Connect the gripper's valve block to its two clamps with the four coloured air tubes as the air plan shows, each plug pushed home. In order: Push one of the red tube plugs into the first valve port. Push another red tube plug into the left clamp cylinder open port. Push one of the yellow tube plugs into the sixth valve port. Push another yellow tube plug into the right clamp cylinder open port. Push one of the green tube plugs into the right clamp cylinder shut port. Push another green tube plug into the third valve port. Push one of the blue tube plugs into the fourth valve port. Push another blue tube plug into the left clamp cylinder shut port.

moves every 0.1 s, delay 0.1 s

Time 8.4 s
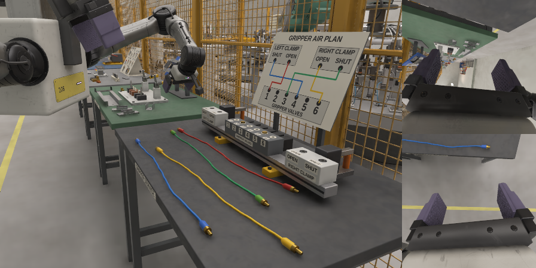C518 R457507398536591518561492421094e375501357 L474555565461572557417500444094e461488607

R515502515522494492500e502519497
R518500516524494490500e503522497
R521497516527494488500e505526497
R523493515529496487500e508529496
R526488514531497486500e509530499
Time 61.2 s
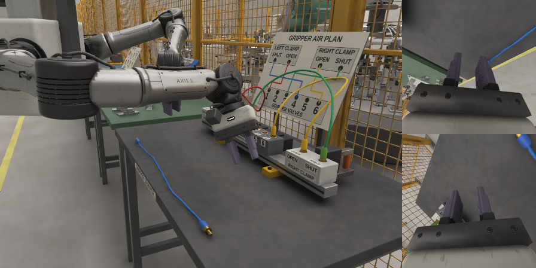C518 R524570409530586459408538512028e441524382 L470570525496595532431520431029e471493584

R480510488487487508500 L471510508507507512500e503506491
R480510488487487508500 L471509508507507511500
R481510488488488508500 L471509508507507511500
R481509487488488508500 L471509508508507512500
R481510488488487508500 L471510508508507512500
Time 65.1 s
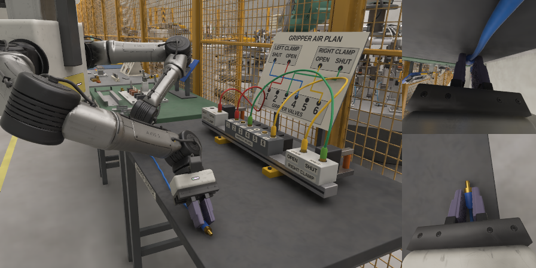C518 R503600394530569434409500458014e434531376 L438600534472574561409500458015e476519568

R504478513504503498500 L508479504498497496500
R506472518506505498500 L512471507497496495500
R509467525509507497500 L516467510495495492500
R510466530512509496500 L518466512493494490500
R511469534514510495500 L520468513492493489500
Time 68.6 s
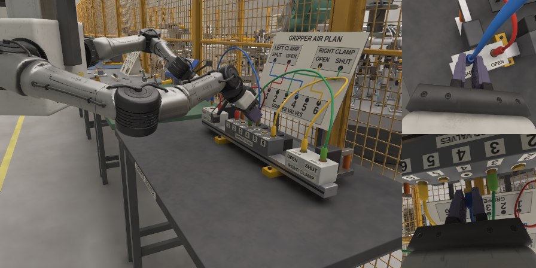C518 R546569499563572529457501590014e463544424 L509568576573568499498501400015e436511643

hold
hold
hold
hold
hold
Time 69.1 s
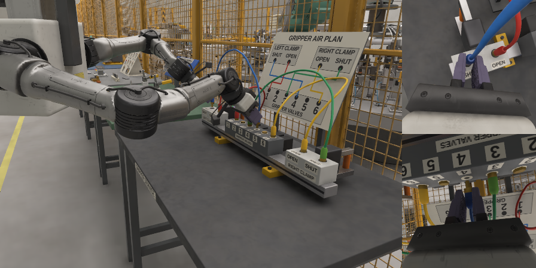C518 R546569499563572530457500590014e463544424 L510569576573568499499500400015e436511643

hold
hold
R500501500 L500502500
R500503500 L500504500
R500505500 L500505499
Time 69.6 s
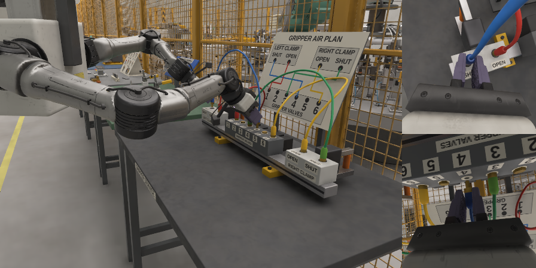C518 R546570499563572530457500591014e463545424 L510569576573568499499500400015e436512643

R500506500 L500505499
R499508500 L499507500499500500500
R499509499500501501500 L498509501499500501500
R498512499 L497511501
R497514498499500502500 L496512501500499502500
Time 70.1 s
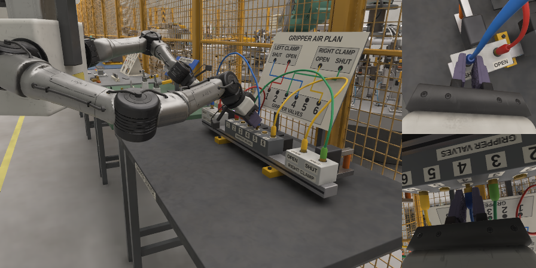C518 R546573499563572530458499591014e463546424 L510572576574568499498499400015e436513643

R497515498499500503500 L496512501501499503500
R497516498 L495513501
R496514498 L495512502
R497511498 L496509501
R499505499499500501500 L498504500500500501500
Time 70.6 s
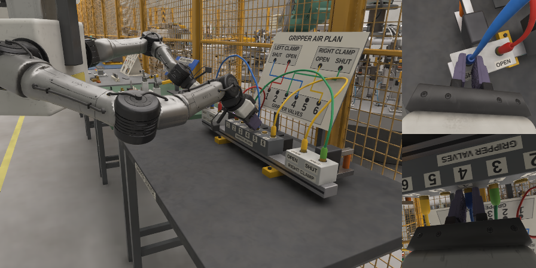C518 R546574499563572530458499591014e462548424 L510574576574568499499500400015e437514643

R500499500499500500500 L501499500500500500500
R501497500 L501498499500500500500
R501497500500500500500
hold
hold
R501499500500500500500 L501500500
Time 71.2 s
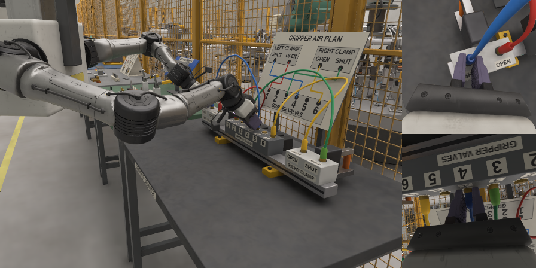C518 R546574499562572530458499591014e462547425 L510574576574568499499500400015e437514643

hold
L501500500500500500500
hold
R501500500500500500520 L501500500500500500520
hold
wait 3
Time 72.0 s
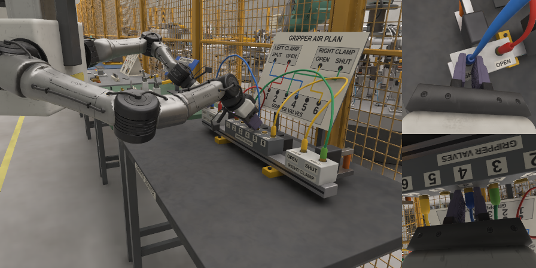C518 R546574499562572530458499591028e462547425 L510574576573568499499500400017e437514643

hold
hold
hold
R498499499 L498499500
R493495497500500499500 L493496500
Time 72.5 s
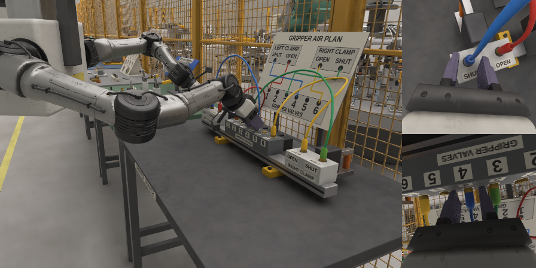C518 R546574499562572530458499591034e462547424 L510574576574568499499500400035e437514643

R486491493 L485493499
R477488489500500500500 L475491497499500501500
R468484485499500502500 L466489494498500503500
R461478482498500504500 L459488490497500506500
R459475481498500504500 L457488486496500509500e490492506
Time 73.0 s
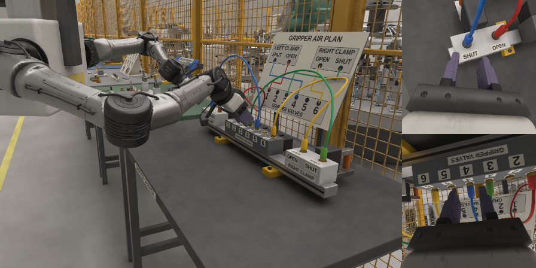C518 R534568494562573529458500591034e460546416 L498569574572570498499498400035e432514646

R463477483498500505500 L462491485496500510500e495491503
R470481486498500505500 L469493486496500508500e498492501
R479486491 L479495490497500506500
R488492495499500502500 L488497494499500504500
R495496497 L495499497
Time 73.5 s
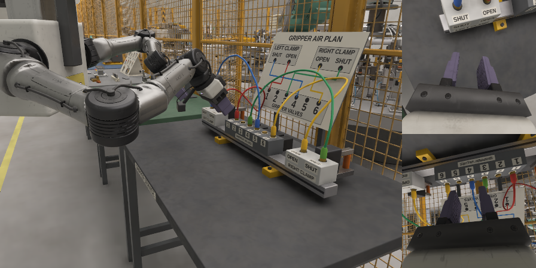C518 R518558486557578527458500591034e455542404 L481565568562578493499491400035e429511647

hold
R500500500 L500500500
hold
hold
hold
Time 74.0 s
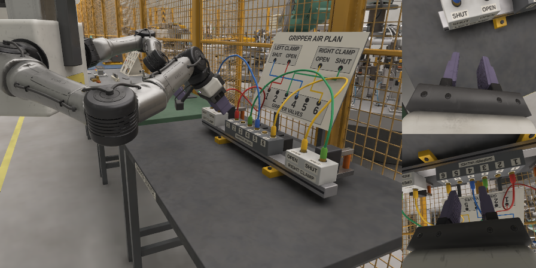C518 R518557486556578526458500591034e455541403 L480565567561579493500492400035e430510647

hold
hold
hold
hold
hold
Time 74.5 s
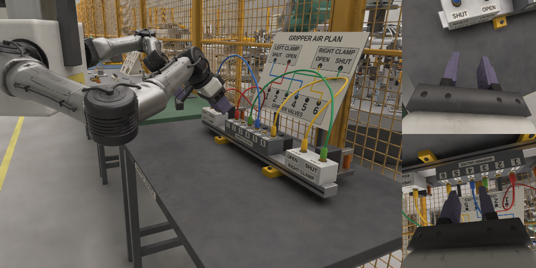C518 R518557486556578526458500591034e455541403 L480565567561579493500492400035e430510647

done
